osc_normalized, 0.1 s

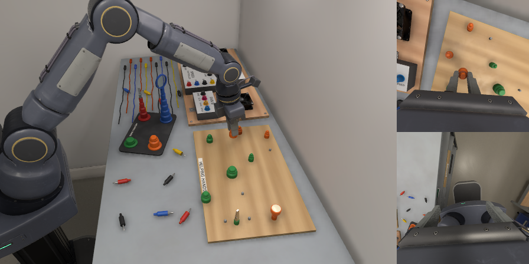R 304 54 324, 0 0 -100, 0 -100 0, 110. L 104 737 72, 1 14 -99, 99 -13 0, 20. Base. Camera 711 337 671, -70 32 -64, 44 90 -3

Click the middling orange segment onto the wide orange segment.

[0.000, 0.000, 0.000, 0.000, 0.000, 0.000, -1.00, -0.064, -0.136, 0.020, 0.000, 0.000, 0.000, 1.00, 0.000, 0.000, 0.000]
